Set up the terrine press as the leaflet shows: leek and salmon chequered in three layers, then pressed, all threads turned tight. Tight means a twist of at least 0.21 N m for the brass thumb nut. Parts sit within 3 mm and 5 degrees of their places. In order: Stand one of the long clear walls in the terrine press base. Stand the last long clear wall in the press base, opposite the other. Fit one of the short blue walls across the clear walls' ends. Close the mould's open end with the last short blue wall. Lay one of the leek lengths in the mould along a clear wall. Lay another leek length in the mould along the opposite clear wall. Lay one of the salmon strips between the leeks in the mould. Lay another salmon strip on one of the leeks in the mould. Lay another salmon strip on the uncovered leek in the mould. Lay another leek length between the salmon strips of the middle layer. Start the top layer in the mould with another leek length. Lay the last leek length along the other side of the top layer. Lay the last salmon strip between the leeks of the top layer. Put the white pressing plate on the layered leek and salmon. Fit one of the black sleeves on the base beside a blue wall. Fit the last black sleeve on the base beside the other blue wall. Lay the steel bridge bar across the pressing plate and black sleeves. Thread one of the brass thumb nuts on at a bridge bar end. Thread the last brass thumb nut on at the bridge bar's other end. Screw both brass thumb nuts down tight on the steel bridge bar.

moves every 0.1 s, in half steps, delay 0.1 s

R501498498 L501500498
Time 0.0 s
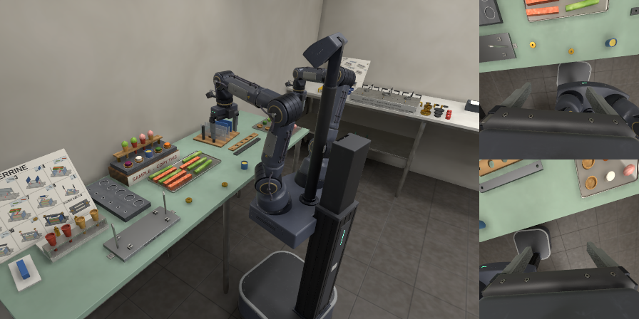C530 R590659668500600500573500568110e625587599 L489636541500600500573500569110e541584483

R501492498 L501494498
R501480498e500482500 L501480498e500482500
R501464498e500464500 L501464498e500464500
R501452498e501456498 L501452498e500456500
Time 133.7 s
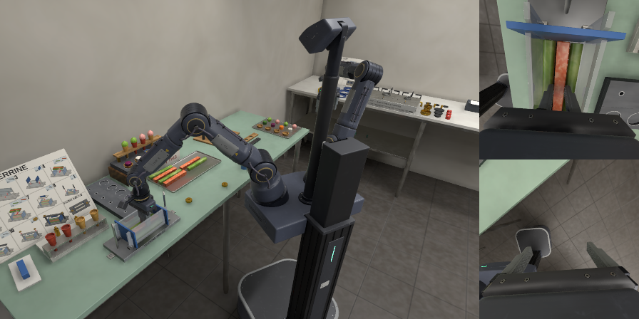C530 R627645645500600500590500544110e640574569 L411711481500600500418500558033e466597487

hold
hold
L503484499
L503466499
L502438501
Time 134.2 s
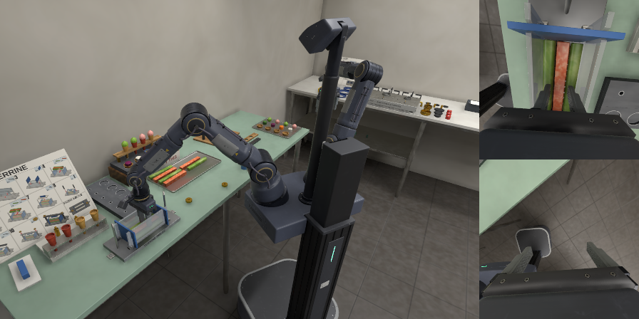C530 R627645645500600500590500544110e640574569 L411708481500600500418500558033e467595487

L503418505
L506414527
L509420554
L515434577e537470515
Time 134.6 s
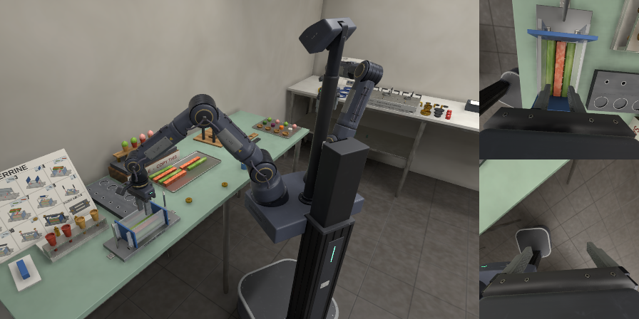C530 R627645645500600500590500544110e640574569 L411691486500600500418500558033e476586490

L516450590500500500496
L516464596
L518478603
L518498603
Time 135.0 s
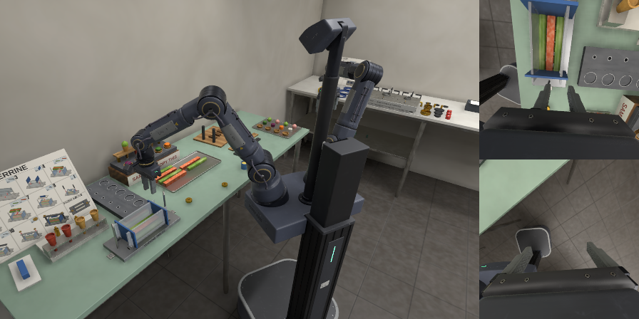C530 R627645645500600500590500544110e640574569 L415682506500600500418500558033e481582494

L519514601
L519524601
L519524601
L519524601502498501500
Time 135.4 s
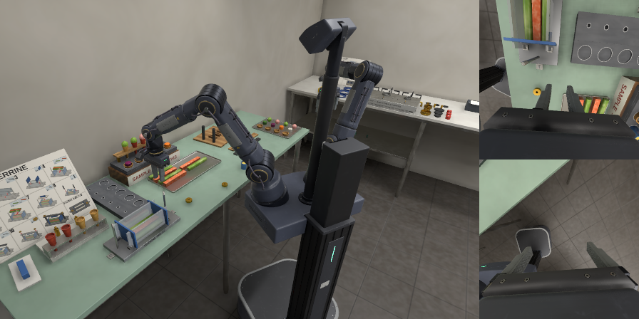C530 R627645645500600500590500544110e640574569 L419685528500600500418500557029e477585500

L519524601
L518524599
L518524599e467528542
L520526599
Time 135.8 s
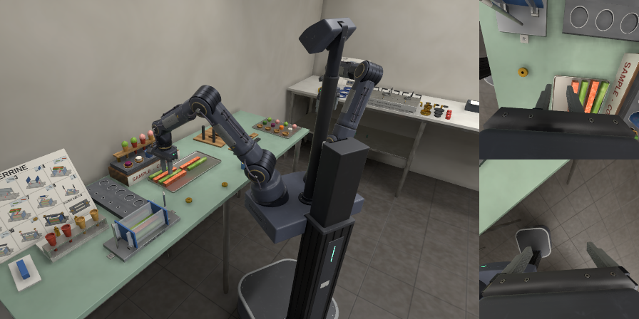C530 R627645645500600500590500544110e640574569 L423691551500600500418500557029e470590509

L516524596
L516522596500500500500
L517520588
L512514559
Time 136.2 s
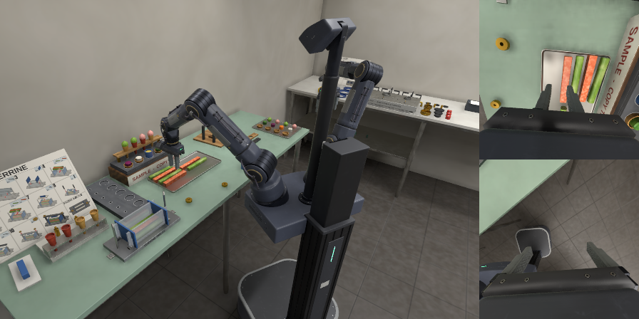C530 R627645645500600500590500544110e640574569 L426696571500600500418500557029e466595519

L508508534
L504504514
L502500507
hold
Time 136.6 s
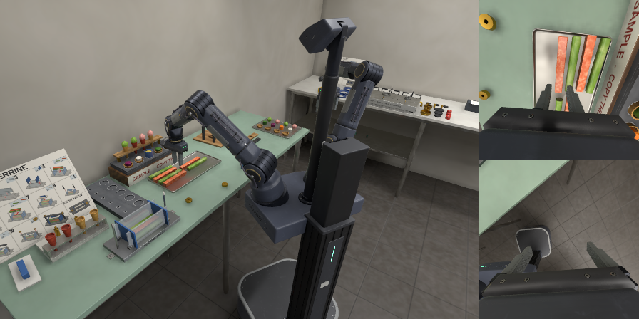C530 R627645645500600500590500544110e640574568 L427698580500600500418500557029e465598525

hold
hold
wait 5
L501502496499500497497
L499506496496500492500
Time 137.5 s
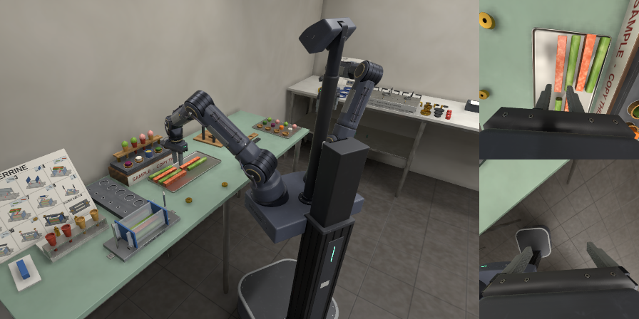C530 R627645645500600500590500544110e640574569 L427698580501600500418501557029e465599525

L498512493490500486500
L497518491487500481500
L497520491486498478500
L497520491485500476500
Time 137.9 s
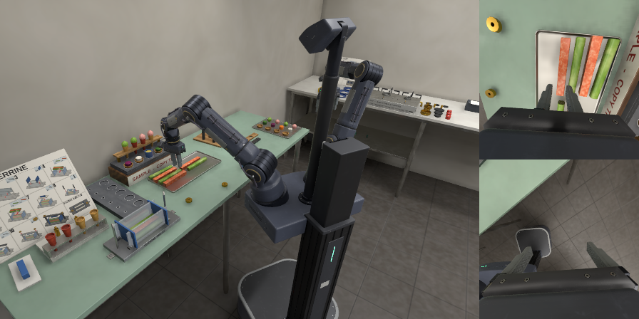C530 R627645645500600500590500544110e640574569 L427702579514599491418517555026e460606530

L497520491485500476500
L496522488485500476500
L495520490484500478500
L497518491485500480500
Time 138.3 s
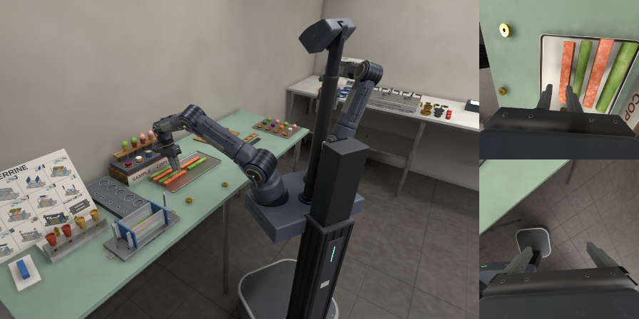C530 R627645645500600500590500544110e640574568 L425707577531593479423538552026e455620537

L500512494488500485500
L500508494493500489500
L501508498497500495500
L501510498
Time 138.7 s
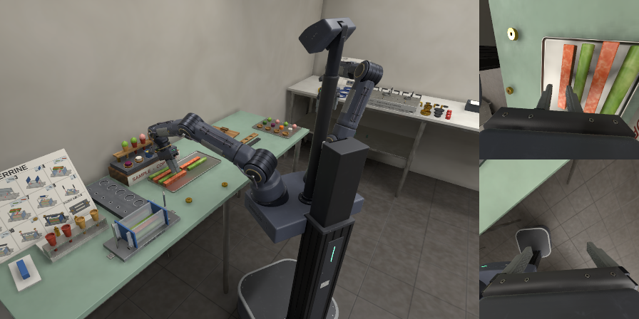C530 R627645645500600500590500544110e640574568 L425709576539588474427547550026e454628540

L503512499
L501512498
L501508498
hold
